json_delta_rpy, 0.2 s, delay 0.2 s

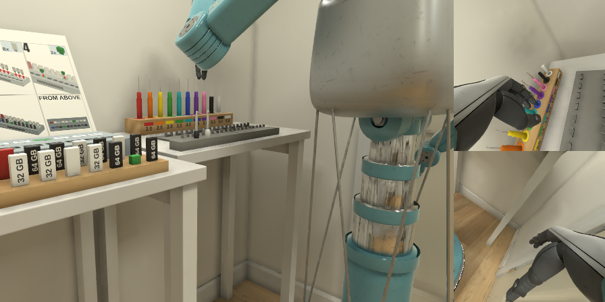R 151 -290 570, 1 0 -100, 100 1 1, 96, tips 15 -12 123, 21 106 124, 4 106 125. L 534 184 982, 2 -1 -100, -92 38 -2, 22, tips 15 -29 125, 23 -65 125, 7 -66 125. Base. Camera -417 802 962, 78 -59 -19, -60 -80 2

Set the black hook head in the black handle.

{"left": {"position": {"x": -36.9, "y": 28.8, "z": -9.1}, "rotation": {"roll": 0.2, "pitch": -0.4, "yaw": -1.7}}}
